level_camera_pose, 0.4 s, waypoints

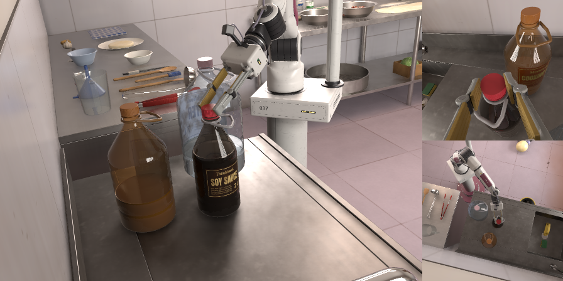R -30 378 978, -60 55 -58, -70 0 72, 42. Camera 674, -4 44 90, 100 8 0
R493594494440555442430500572042

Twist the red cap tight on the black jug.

R493596494425556464457500590029
